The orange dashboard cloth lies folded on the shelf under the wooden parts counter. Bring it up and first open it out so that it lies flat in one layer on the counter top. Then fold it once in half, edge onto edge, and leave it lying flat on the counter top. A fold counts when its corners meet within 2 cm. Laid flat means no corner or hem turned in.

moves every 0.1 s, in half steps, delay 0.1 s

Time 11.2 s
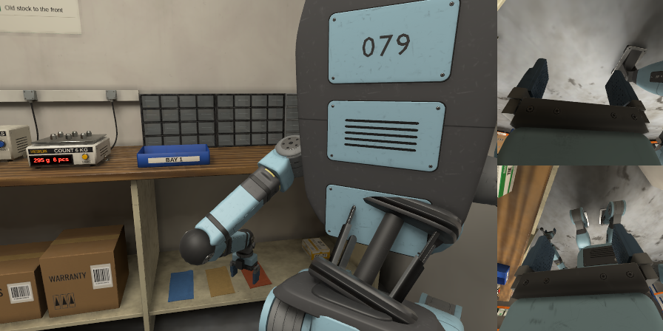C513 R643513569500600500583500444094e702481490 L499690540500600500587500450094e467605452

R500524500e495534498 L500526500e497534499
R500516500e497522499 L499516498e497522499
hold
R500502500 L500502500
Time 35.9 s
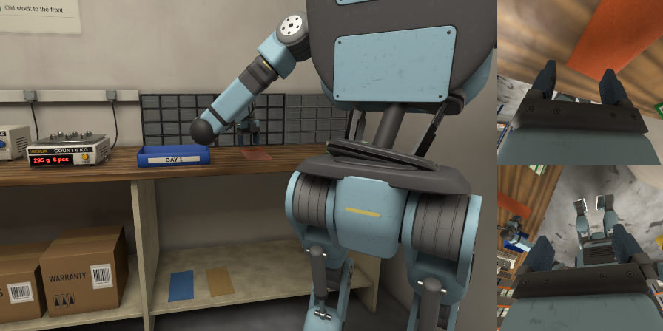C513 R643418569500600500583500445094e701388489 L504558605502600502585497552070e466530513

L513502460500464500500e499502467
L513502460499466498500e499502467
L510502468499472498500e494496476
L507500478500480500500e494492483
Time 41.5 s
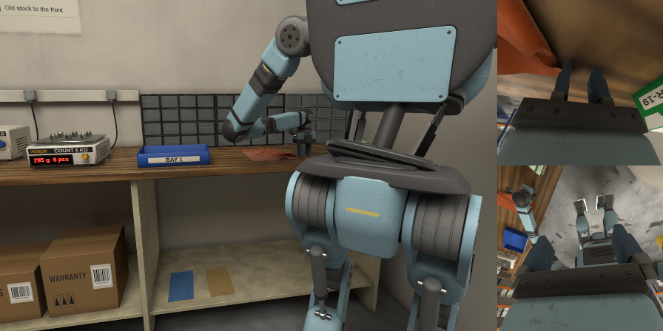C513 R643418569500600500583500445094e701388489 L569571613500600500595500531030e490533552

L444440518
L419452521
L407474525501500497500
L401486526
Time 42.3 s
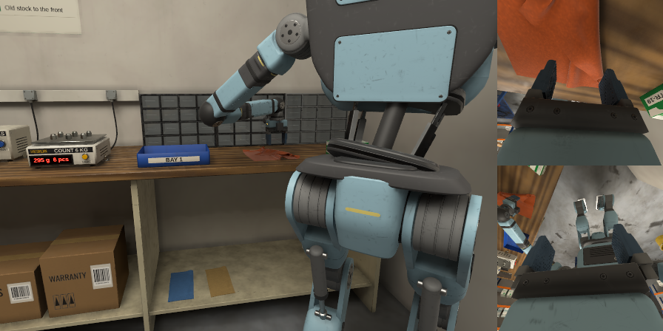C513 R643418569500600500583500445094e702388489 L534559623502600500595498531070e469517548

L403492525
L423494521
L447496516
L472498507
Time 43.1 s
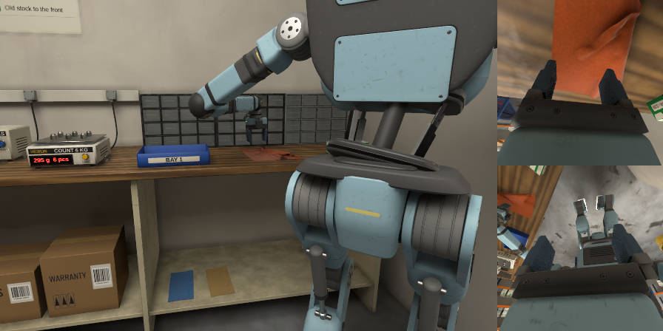C513 R643418569500600500583500445094e701388489 L513557629503600500595497531070e460509543

L496540497500490500500
L495546496501490502500
L496544497501490502500
L496544497501490502500
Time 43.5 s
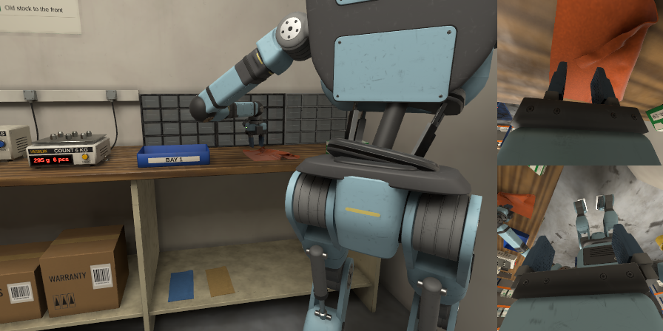C513 R643418569500600500583500444094e702388489 L513565628502600501593498537031e461512542

L496542497501492502500
L496534497500494500500
L496524497500494500491
L503512501
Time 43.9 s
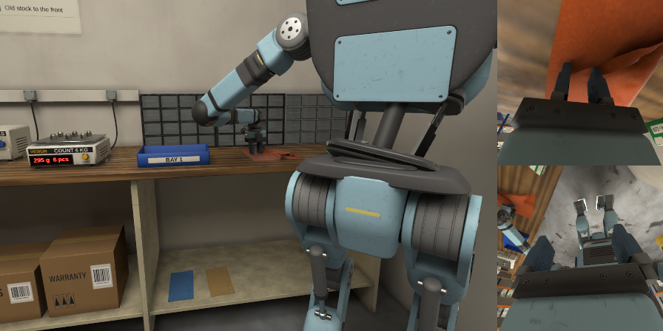C513 R643418569500600500583500445094e702388489 L512573628502600501591498542030e463516540

L508504503500500500490
L509502504
L509502504500500500494
L510502506500500500494
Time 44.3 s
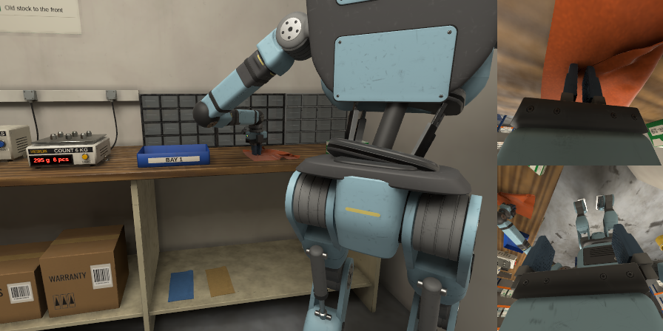C513 R643418569500600500583500445094e702388489 L513574628502600501590498543004e464517541

L512502505500500500495
hold
hold
L502500499
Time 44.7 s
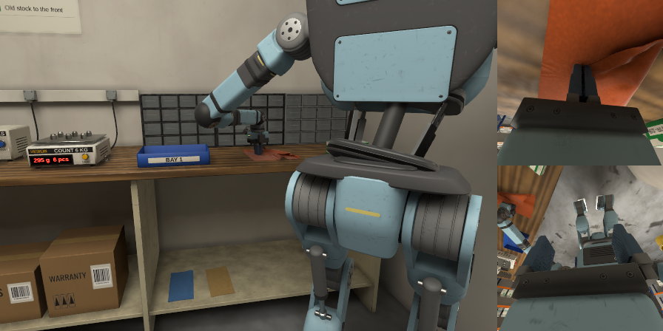C513 R643418569500600500583500445094e701388489 L515574629501600501590498543002e466518542

L503498501498498501500
L511488512498494501500
L519480524500492500500
L515486520500494500500
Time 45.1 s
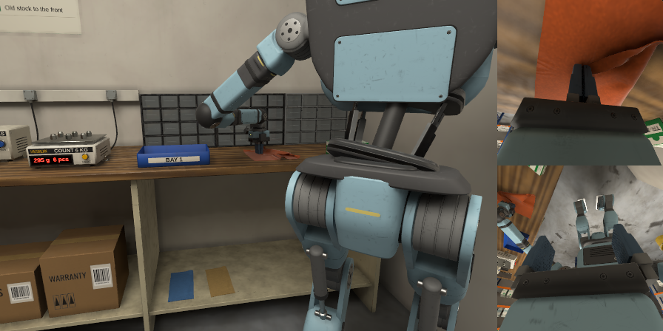C513 R643418569500600500583500445094e702388489 L517572631501600501589499546002e467518543

L505496506
hold
hold
L510488511502496499500
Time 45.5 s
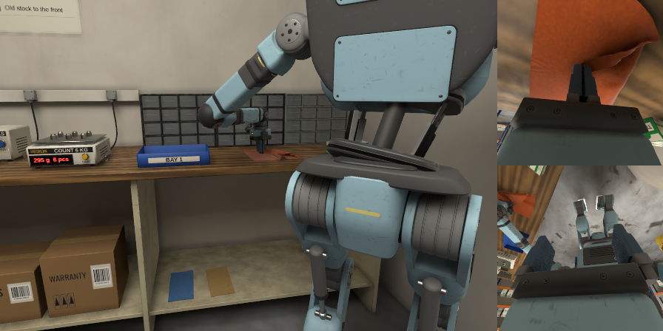C513 R643418569500600500583500445094e701388489 L518571633501600501588499547002e468519546

L523476524500490500500
L535466538500484500500
L545460549500480500500
L551460555500478500500
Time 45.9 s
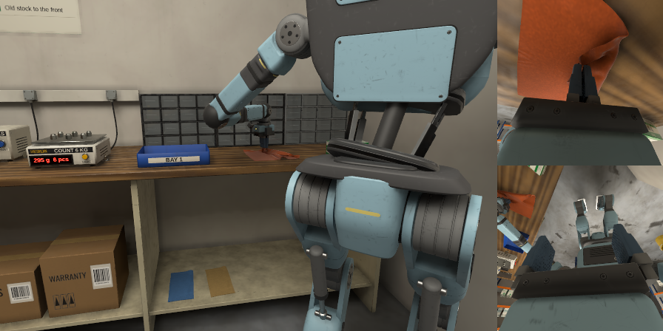C513 R643418569500600500583500445094e702388489 L524565639501600501583499555002e472520550

L552466559500476500500
L554488558500476500500
L555508559500476500500
L554526558500476500500
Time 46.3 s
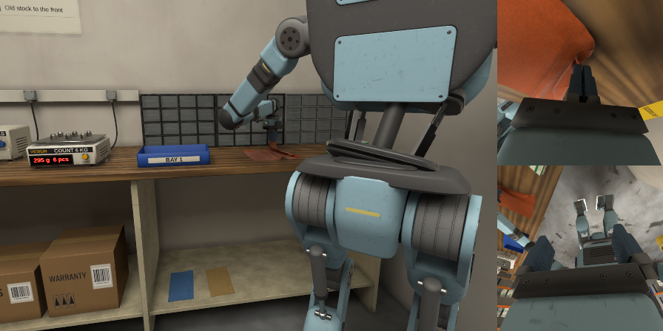C513 R643418569500600500583500445094e701388489 L536560652501600500572499569002e486522563

L553536556500476500500
L552542554500478500500
L549544551501480502500
L539538541503484501500
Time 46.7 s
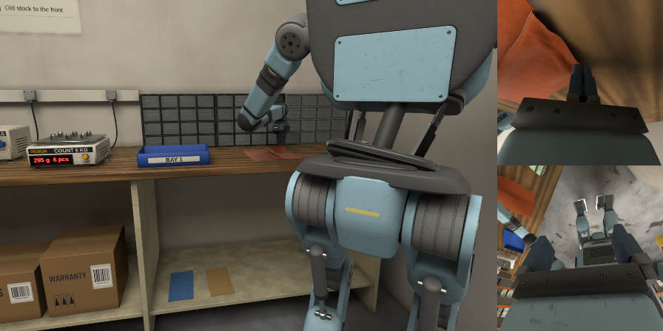C513 R643418569500600500583500444094e702388489 L548568664501600500559500581002e504525572

L526528529502488499528
L514516518
L505506511
L508500512
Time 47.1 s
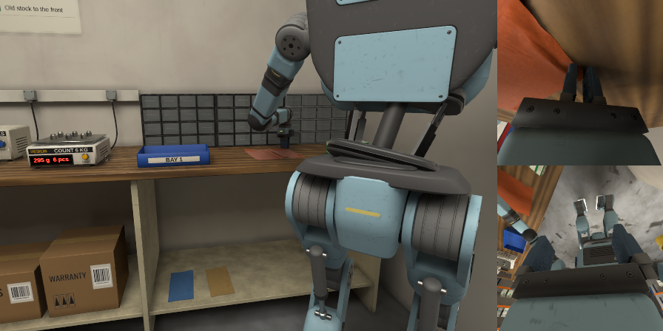C513 R643418569500600500583500444094e702388489 L553573670500600500553500585024e515525577

L510500515500498500500
L513500520
L515496524
L514488522
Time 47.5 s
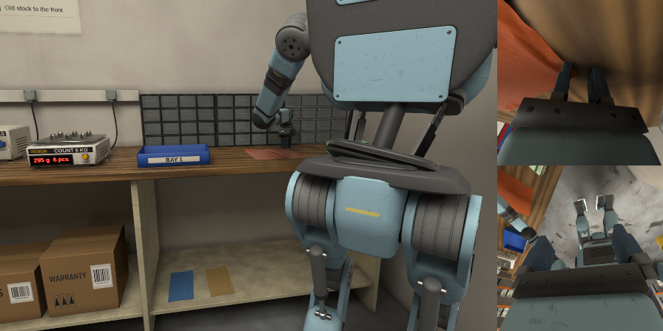C513 R643418569500600500583500445094e702388489 L556573674501600500552500585030e519523580

L513474516500500500540
L512448496500500500540
L513424473500498500540
L519420454500490500540e462506483
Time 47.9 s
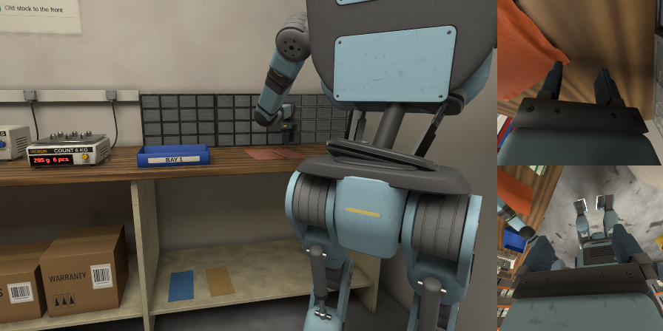C513 R643418569500600500583500445094e701388489 L558564675500600500552500586063e522521582

L523428443500480500524
L524432438500478500500
L524436438500478500500
L519448450500482500500
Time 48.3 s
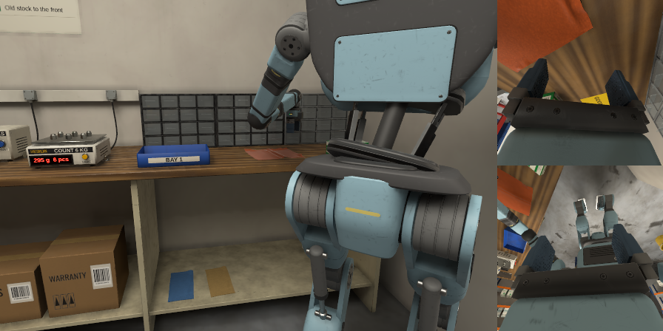C513 R643418569500600500583500444094e702388489 L564547663500600501540499592094e515524578

L515462463498486501500e488500495
L508480480e489494501
hold
hold
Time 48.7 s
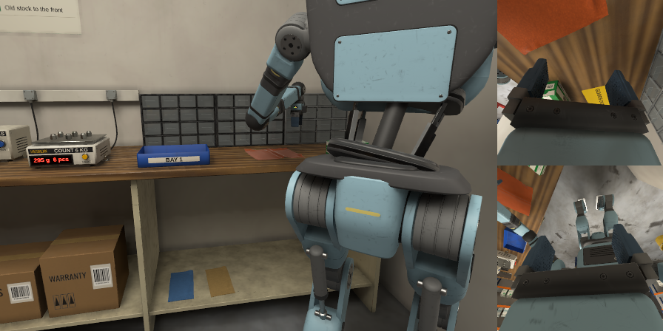C513 R643418569500600500583500445094e702388489 L566540656500600501532499595094e512524577

hold
L495518512499506498466
L489538526497512499500
L481560541496518502500
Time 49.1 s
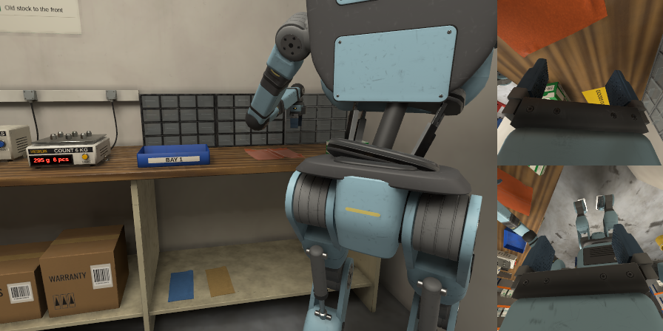C513 R643418569500600500583500444094e702388489 L565543658500600500535500594089e512524577

L477574552496522502500
L478566545498520501500
L485544532500514500500
L492522515500508500500
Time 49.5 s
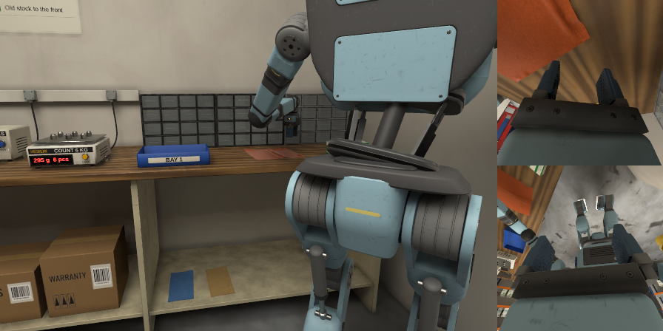C513 R643418569500600500583500444094e702388489 L561558667499600497548503588060e515522580

hold
hold
hold
L481532512499498503470
L466562522
